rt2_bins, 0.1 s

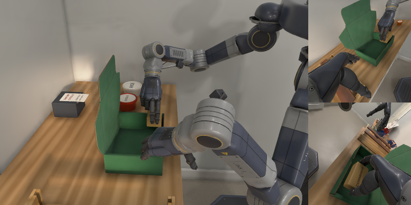R 486 -34 121, -1 0 -100, -1 100 0, 80, tips 16 -1 125, 24 94 126, 6 94 125, -10 43 56, -22 41 51. L 430 283 191, -17 -30 -94, -87 49 0, 96, tips 15 12 123, 21 -106 124, 4 -106 125, -13 -107 122, -28 -104 102. Base. Camera 458 761 608, 4 -87 -48, -100 -5 2

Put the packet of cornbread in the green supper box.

0 128 130 125 128 128 128 81 128 128 128 128 128 128 128 128 128 128 128 128 128 128 128 128 128 128 128 128 128 0 128 128 128 128 128 128 128 128 128 128 128 128 128 128 128 128 128 128
